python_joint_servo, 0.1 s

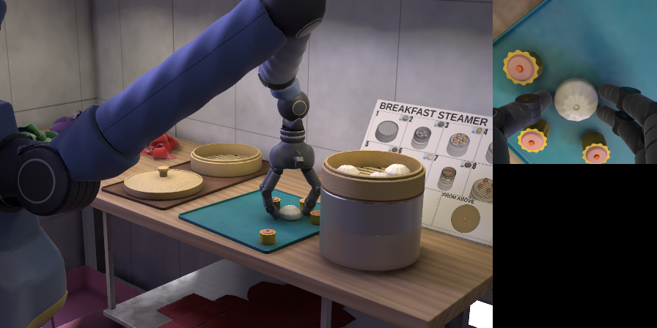R joints -13 130 3 119 -59 27 14, 572 -557 849, -1 0 -100, -47 88 1, 57, tips 0 -40 176, 15 39 178, -15 39 178. Torso joints 435. Base. Camera -1017 -1061 1455, 89 35 -28, 37 -93 0
arm.servo_j([-0.224, 2.261, 0.049, 2.079, -1.035, 0.472, 0.249])
arm.gripper.move(0.057)
arm.move_thumb(0.000, -0.040, 0.176)
arm.move_index(0.015, 0.039, 0.178)
arm.move_middle(-0.015, 0.039, 0.178)
torso.move(0.435)
base.move(0.000, 0.000, 0.000)

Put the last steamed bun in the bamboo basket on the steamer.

arm.gripper.move(0.049)
arm.move_thumb(0.000, -0.035, 0.176)
arm.move_index(0.015, 0.034, 0.178)
arm.move_middle(-0.015, 0.034, 0.178)
